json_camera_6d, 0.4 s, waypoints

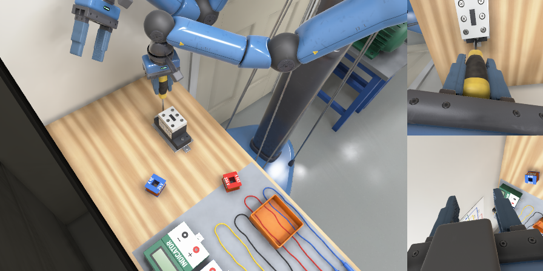R -271 -193 720, -29 94 16, 41 -3 91, 56. L -125 -147 934, -8 53 85, -93 27 -26, 30. Base. Camera 911, 9 -53 -85
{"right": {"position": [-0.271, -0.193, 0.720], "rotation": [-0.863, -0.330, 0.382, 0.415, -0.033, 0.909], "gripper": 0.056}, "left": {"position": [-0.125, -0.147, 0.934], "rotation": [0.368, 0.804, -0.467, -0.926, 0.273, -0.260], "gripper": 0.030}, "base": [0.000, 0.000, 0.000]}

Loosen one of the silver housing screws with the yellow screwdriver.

{"right": {"position": [-0.270, -0.193, 0.720], "rotation": [-0.863, -0.330, 0.382, 0.415, -0.033, 0.909], "gripper": 0.056}, "left": {"position": [-0.125, -0.145, 0.933], "rotation": [-0.471, 0.722, -0.507, -0.878, -0.442, 0.184], "gripper": 0.000}, "base": [0.000, 0.000, 0.000]}
